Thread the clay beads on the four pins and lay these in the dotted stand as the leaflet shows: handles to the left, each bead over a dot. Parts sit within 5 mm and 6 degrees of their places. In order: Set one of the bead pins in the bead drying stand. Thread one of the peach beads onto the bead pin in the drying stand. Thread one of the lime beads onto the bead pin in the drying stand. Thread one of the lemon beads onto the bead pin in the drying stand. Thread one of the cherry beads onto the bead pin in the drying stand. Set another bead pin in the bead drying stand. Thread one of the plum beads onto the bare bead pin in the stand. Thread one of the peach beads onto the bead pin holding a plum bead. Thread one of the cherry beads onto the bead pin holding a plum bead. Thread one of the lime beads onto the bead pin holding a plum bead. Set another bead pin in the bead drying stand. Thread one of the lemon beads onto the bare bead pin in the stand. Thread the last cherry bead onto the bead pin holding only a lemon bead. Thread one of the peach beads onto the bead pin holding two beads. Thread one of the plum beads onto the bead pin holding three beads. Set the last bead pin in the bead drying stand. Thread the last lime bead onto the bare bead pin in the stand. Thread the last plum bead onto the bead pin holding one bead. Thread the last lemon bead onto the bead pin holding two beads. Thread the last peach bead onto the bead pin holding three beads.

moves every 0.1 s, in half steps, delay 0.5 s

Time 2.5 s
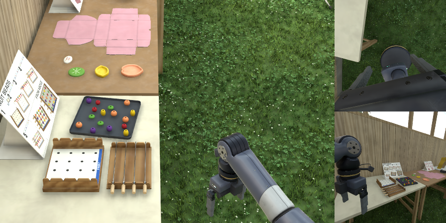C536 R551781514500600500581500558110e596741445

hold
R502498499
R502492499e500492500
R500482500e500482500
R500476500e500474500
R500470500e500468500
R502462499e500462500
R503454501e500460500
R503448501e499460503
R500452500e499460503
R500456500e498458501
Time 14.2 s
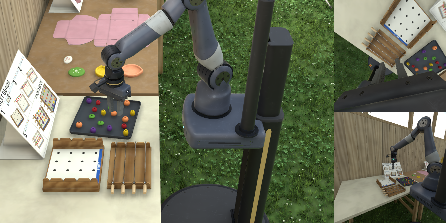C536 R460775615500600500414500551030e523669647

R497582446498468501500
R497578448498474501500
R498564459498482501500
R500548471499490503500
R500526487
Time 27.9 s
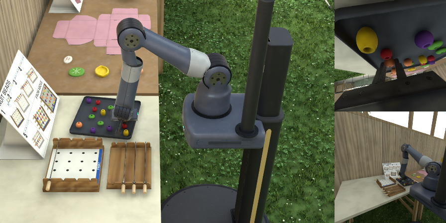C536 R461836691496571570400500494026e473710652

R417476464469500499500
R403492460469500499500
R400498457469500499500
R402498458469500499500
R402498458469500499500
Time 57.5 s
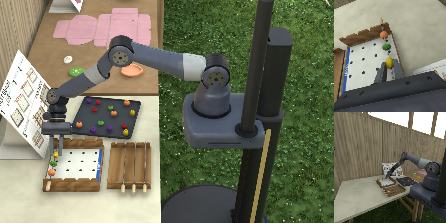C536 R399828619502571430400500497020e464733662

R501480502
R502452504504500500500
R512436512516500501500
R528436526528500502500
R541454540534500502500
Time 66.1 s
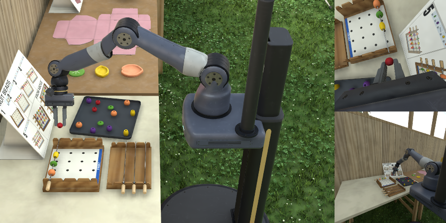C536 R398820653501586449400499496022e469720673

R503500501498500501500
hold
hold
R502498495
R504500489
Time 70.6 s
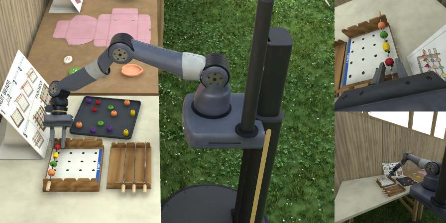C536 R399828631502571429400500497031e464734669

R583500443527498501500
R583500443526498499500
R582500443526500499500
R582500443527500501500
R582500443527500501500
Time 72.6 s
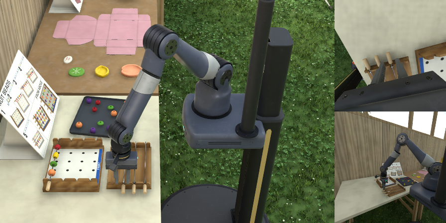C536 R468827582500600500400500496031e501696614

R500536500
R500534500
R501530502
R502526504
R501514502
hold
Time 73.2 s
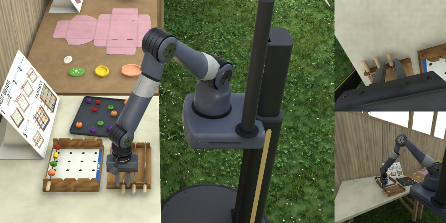C536 R468831582500600500400500497027e499699612

hold
hold
R501498502500500500474
hold
hold
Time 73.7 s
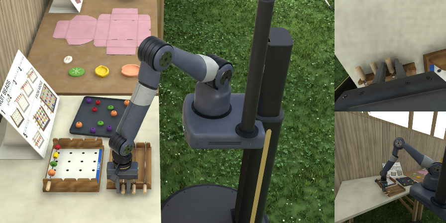C536 R468838582500600500400500497027e496704610

hold
hold
hold
R501492502
R501478502
R502460504
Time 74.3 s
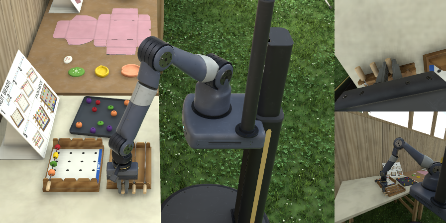C536 R468838582500600500400500497013e496704610

R503444501
R496430500
R485420501
R458432500
R423460497
R400484495
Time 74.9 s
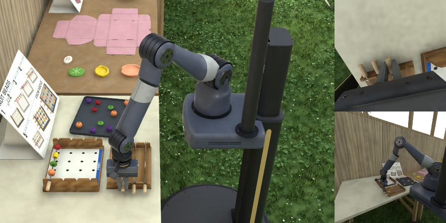C536 R468834582500600500400500497013e498701611

R395494494
R394496495
R393496493
R393500493
R398506495
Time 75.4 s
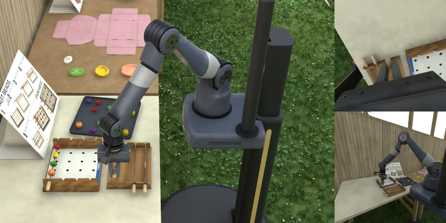C536 R458817581500600500400500497013e500694618

R412516496
R437526497
R463522498
R485508501
hold
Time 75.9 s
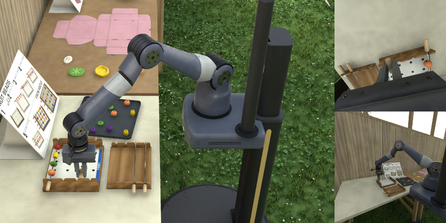C536 R428816579501600500400501497013e486709618

hold
R503498501
R503508501
R502524499
R500532500
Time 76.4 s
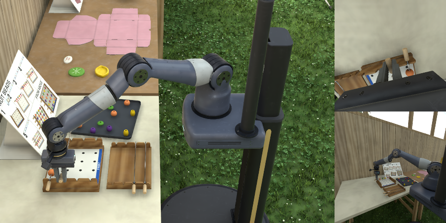C536 R413821578500600500400500497013e478725618

R501528502
R504522503
R503518501
R503512501
R501504502
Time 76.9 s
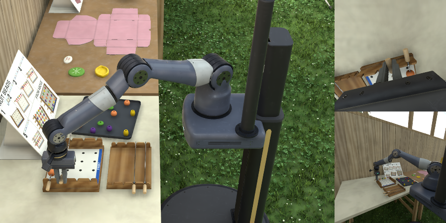C536 R413824578500600500400500497013e478727618

R501498502
hold
hold
R501498502500500500520
hold
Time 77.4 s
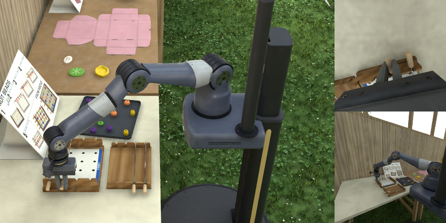C536 R413830578500600500400500497013e477731617

hold
hold
hold
hold
R503482501
R503456501503498501500
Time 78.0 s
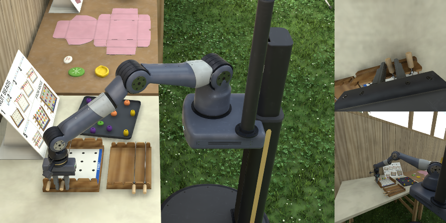C536 R413830578500600500400500497030e477732617

R504430509505496502500
R508418521508494503500
R515432546513492505500
R527464576518488505500
R534486599522484505500
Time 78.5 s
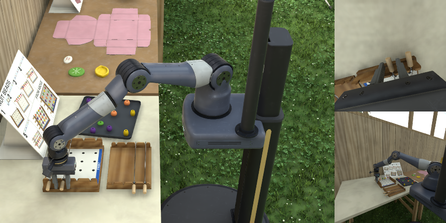C536 R413828577500600500400500497033e477731617

R535494605523484507500
R536498603523486507500
R536498604523486507500
R536498604523484507500
R536498603523484507500
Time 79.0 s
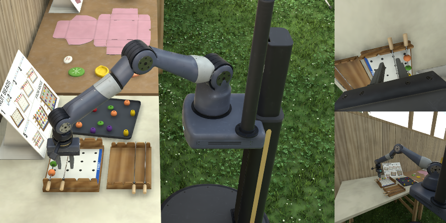C536 R417813590495599512401497488033e482714620

R536500604523486507500
R536500603523486507500
R536500603523484507500
R536502603521484508500
R536508603521486508500
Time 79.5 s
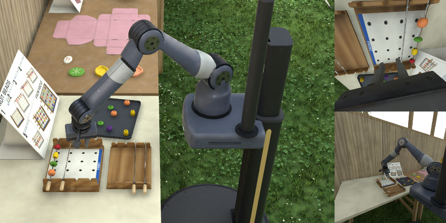C536 R426812618486594532404495472033e488699628

R535518601523486507500
R535528596520486506500
R534540595520488506500
R530542581518490505500
R522536560513490505500
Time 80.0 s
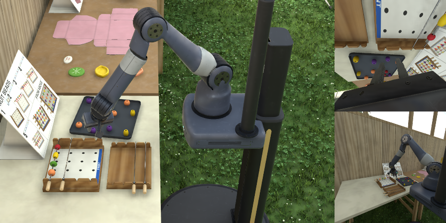C536 R435813647473584547410495458033e491692636

R514524540508494503500
R506510517
hold
hold
R500516500
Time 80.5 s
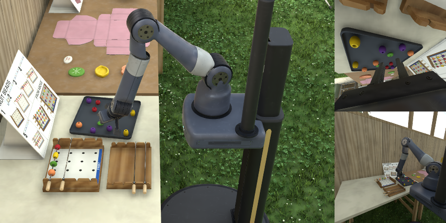C536 R443823671463573558415499447033e484696643

R500532500
R500536500
R500534500
R502530499
R502522499
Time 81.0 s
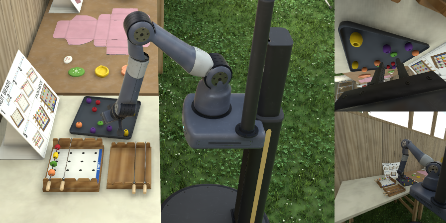C536 R444825675462571559416500445033e481700644

R501510502
hold
hold
hold
R502500499500500500467
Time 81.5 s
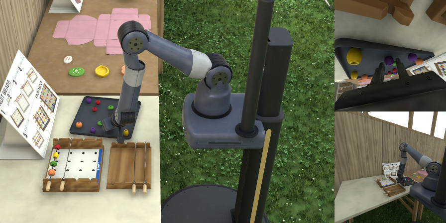C536 R444835674462571559416500445033e476708643

hold
R501498502
hold
hold
hold
R503484501497500499500
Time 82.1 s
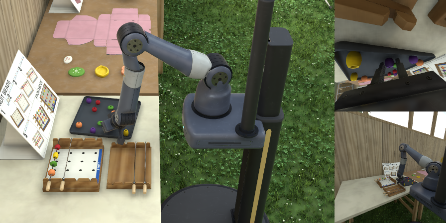C536 R444836674462571559416500445027e475710643

R501458502493502499500
R501434502488504497500
R502418504482506495500
R498418501477506493500
R491428491473508491500
R482448482469510490500
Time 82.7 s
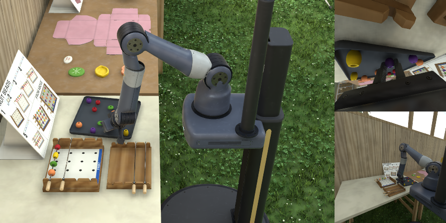C536 R444835674462572558416500445023e476708643

R475474474466510490500
R470492470466508490500
R468498466464508490500
R468502466464510490500
R468504466464510489500
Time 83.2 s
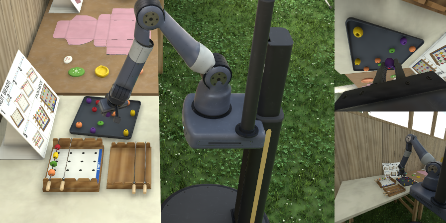C536 R443815674469583546413495451023e491687652

R469504468464510489500
R470504470464510490500
R468506475464510490500
R467506478464510490500
R466508485464510489500
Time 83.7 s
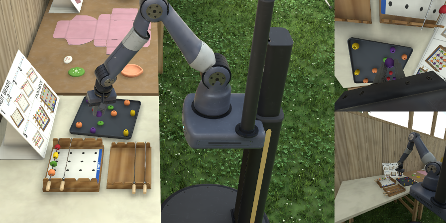C536 R435812665481596519408490462023e493684658

R465508492464510489500
R462510500464510490500
R461510506466510490500
R464516508466510490500
R467522505464510490500
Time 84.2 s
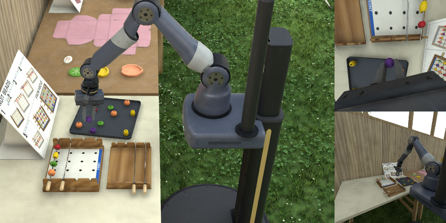C536 R426813657492599487404489474023e486691664

R473530495464510490500
R481540483466510490500
R489544472469510490500
R498540468475508494500
R502528477485504496500
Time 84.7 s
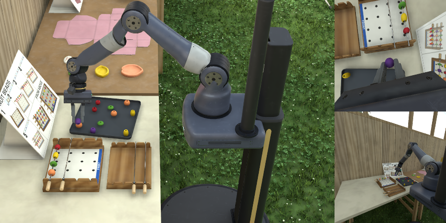C536 R415817657500590456401493486023e476705674

R502512490
R503502496498502501500
hold
R503498501500500500500
R501496502
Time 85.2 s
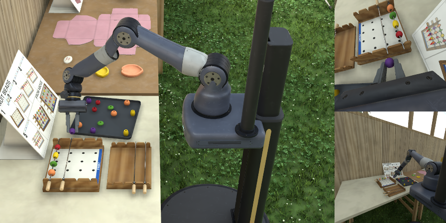C536 R410827652503573431400500496023e468725681

R502494499
R503494496
R504496494
R502496490
R502498486
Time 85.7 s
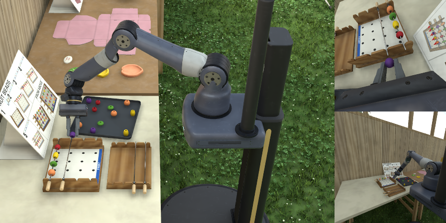C536 R411829650502570429400500497023e468727681

R503498483
R502498481
R502494486503500501500
R502484495507500501500
R502474499509500500500
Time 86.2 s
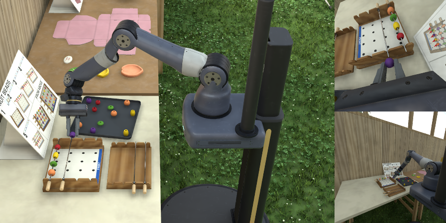C536 R411828649502571429400500497023e468726680

R501470497509500500500
R503474492509500500500
R502478486509500500500
R502488477
R501498471
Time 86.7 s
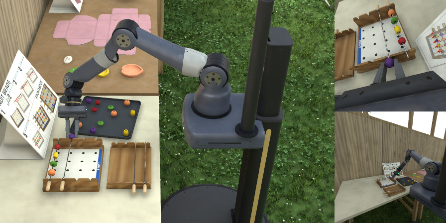C536 R411827645502572431400500497023e468723677

R502508468498500501500
R504522467491500500500
R504530463487500500500
R503528459487500500500
R502520448489500501500
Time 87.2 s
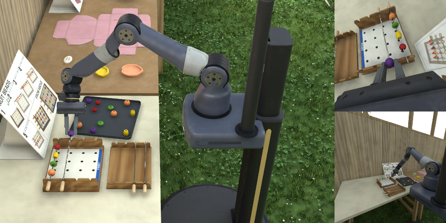C536 R411821642502577437400500497023e470716673

R503508432
R504500420
R505498413
R505498413
R504498412
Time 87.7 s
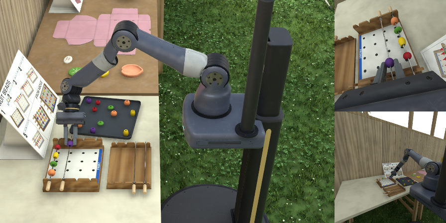C536 R411827632503572431400500497023e467722669

R502498421
R503498432
R503498454
R502498481
hold
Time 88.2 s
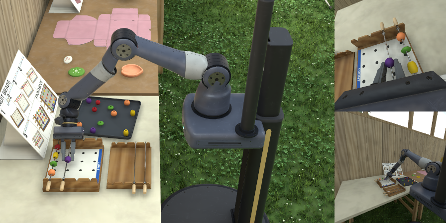C536 R412828610502571429400500497023e467723656

hold
hold
hold
R503498501500500500514
R503498501500500500513
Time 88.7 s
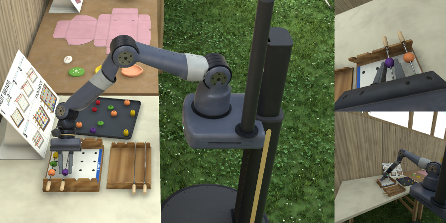C536 R412828594502571429400500497023e468724647

hold
hold
hold
R501480502503500501500
R501454502505500502500
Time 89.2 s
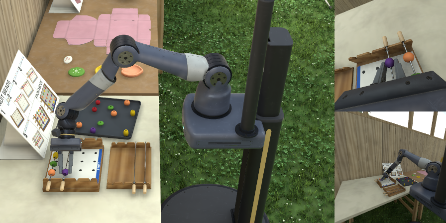C536 R413828594502570429400500497028e468724647

R506436517513500500500
R514434538522500500500
R522452560529498501500
R529480579533498500500
R530494590536500501500
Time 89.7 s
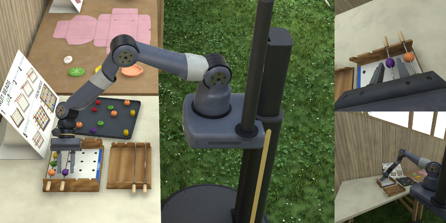C536 R413827594502571430400500497036e468723647

R530498592536500501500
R532498591537498502500
R532498591538498502500
R531498589538500500500
R529498588536500501500
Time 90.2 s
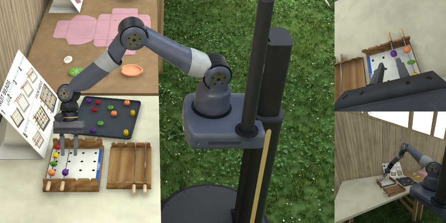C536 R416814607502585447400500496036e476706649

R530498590537500502500
R531498589538500502500
R531498589538498500500
R531498587536498501500
R531498589537500502500
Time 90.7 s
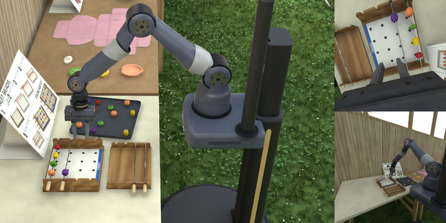C536 R424814631501598478400500496036e483696653

R531498587538500502500
R531500587538500500500
R531504589538500500500
R533512588538500500500
R533522588537500502500
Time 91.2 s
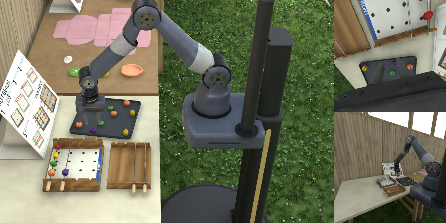C536 R432813655499599512400499495036e487690655

R531532589537498502500
R531542587536498501500
R527540571529500501500
R521534554522500500500
R514520533513500500500
